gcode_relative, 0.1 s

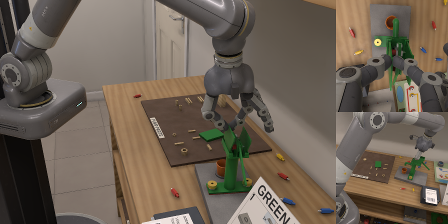R 686 -16 245, 3 20 -98, 90 43 12, 0, tips 0 -12 175, 30 94 176, 0 9 177, -30 94 176. Camera 818 -793 675, -31 83 -46, 94 35 0

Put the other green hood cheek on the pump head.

G91 G1 X0.1 Y0.1 Z-0.6 A-0.2 B-0.2 C0.0 S0.0
